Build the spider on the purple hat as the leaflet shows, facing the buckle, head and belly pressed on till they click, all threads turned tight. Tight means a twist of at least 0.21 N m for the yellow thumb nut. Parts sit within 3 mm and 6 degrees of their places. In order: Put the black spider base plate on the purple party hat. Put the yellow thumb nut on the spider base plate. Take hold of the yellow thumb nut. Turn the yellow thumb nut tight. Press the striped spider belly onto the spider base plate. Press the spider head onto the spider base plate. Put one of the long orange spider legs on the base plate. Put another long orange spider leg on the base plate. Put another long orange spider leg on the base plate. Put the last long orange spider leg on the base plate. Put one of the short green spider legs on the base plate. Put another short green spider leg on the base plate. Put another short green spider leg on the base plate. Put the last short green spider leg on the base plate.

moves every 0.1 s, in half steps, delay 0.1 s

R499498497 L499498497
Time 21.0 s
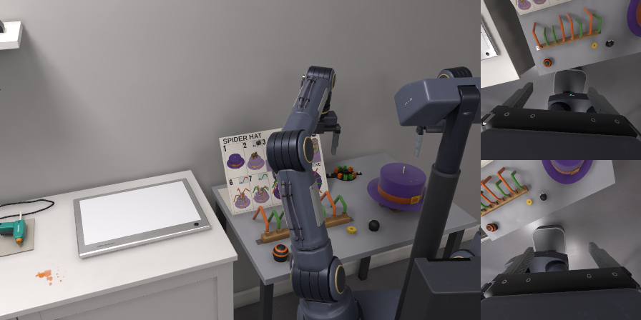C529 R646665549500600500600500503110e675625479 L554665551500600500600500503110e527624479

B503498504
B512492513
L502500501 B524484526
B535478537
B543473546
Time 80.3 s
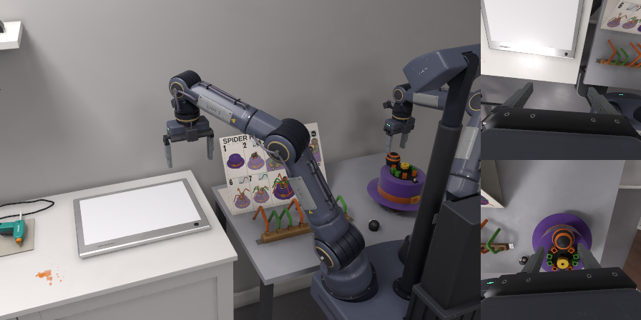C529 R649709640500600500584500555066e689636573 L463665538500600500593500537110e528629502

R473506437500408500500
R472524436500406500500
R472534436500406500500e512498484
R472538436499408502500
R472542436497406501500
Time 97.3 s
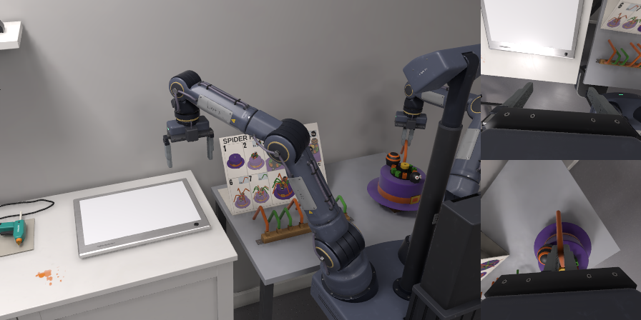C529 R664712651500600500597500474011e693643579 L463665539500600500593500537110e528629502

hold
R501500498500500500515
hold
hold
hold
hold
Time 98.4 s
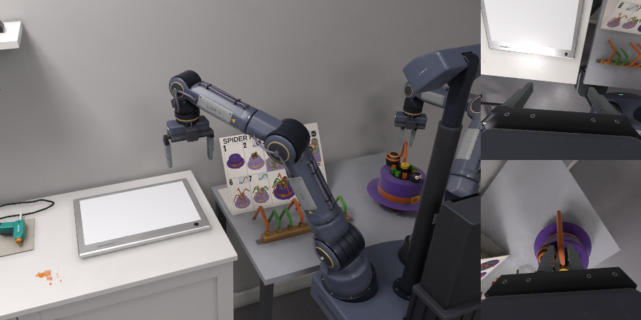C529 R664708651500600500597500474026e692641578 L463665539500600500593500537110e528629502

R432464462497488501503
R403486447497484501500
R385506439500480500500
R379516437499480502500
R382522436497480501500e468506525
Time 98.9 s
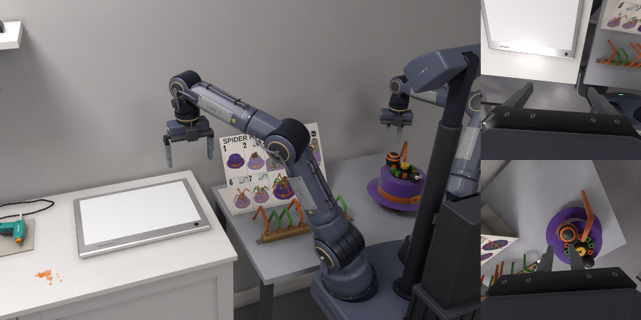C529 R639704639500600499599500488029e686638578 L463665538500600500593500537110e528629502

R383526437497480501500e465512535
R382528436497478501500e454514537
R380528435499478502500e444516538
R380528435499480502500e435520540
R381528438497480501500
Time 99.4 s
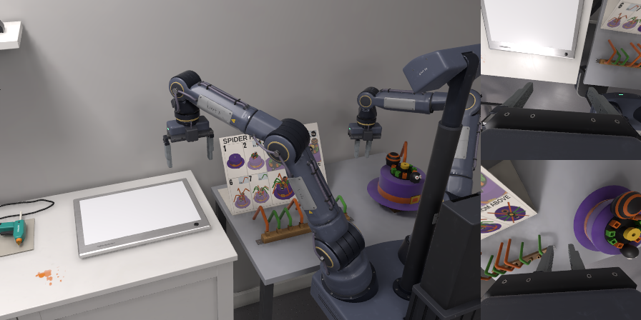C529 R607711622501600497600499508029e673642588 L463665538500600500593500537110e528629502

R384528440497480501500
R385530439499480502500
R383532437499480502500e403532527
R387534440499480502500e399538522
R400540445497482501500e404538511
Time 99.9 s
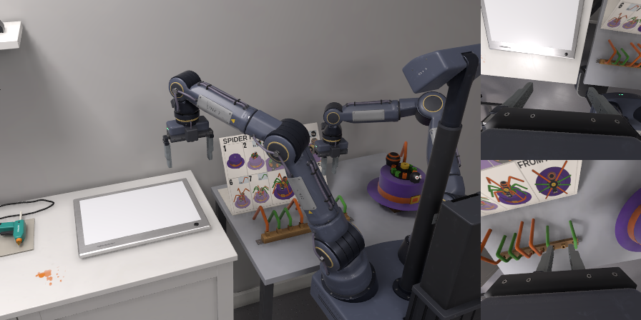C529 R575720606502600495597499526029e647650595 L463665538500600500593500537110e528629502

R421544456499486502500e421536506
R453538473499492502500
R481530488
R498518499
hold
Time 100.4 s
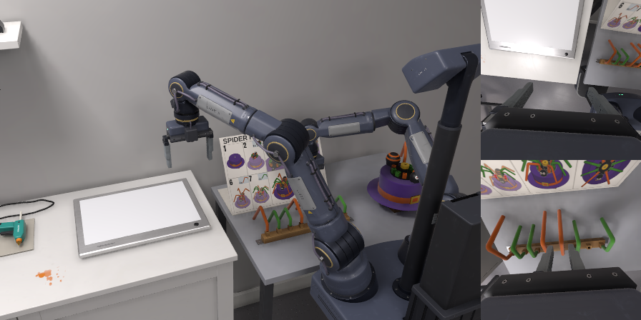C529 R559730598502600494594500534029e635656597 L462665538500600500593500537110e528629502

hold
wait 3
R504498500
hold
hold
hold
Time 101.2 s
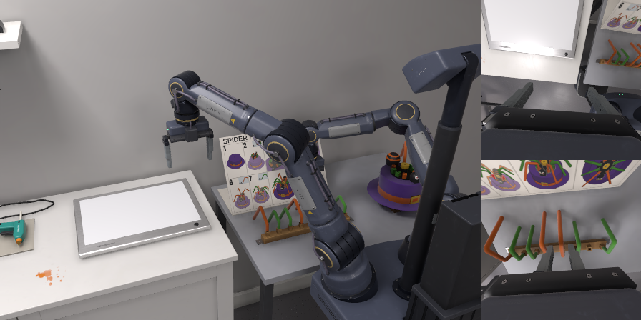C529 R560730599502600494594500534029e635656597 L462665538500600500593500537110e528629502

R505522496
R506544494
R505550496
R504540498502498501471
R504524498
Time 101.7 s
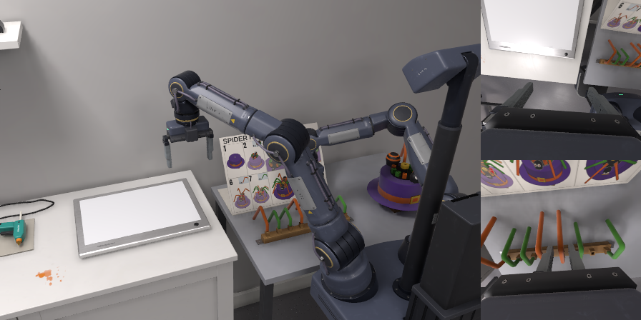C529 R560740598502600495594500535029e634659598 L462665538500600500593500537110e528629502

R503508499500500500500
hold
hold
hold
hold
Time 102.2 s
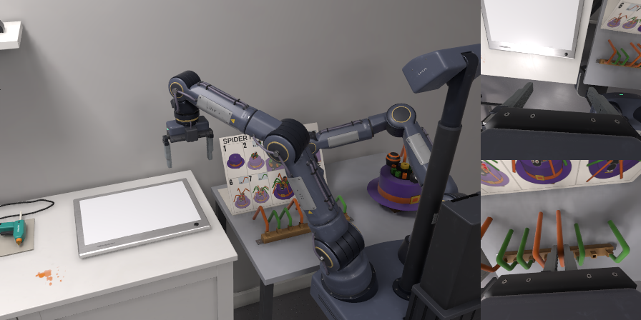C529 R560741598502600495594500535011e634659598 L462665538500600500593500537110e528629502

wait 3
R501474498
R504446500500502500500e510486495
R517420503502510501500
R536410506500520500500
R567410509500540500500
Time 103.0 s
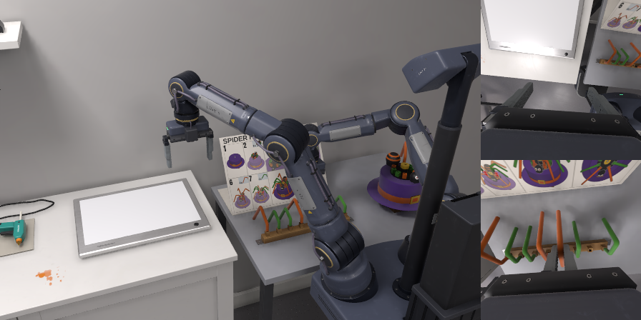C529 R562729599501600495595500530011e640652595 L462665538500600500593500537110e528629502

R596420512500558500500
R617432516500570500500e610440455
R626444517501576498500e612444444
R632456518501578498500e606448431
R632462518501580498500e596452416
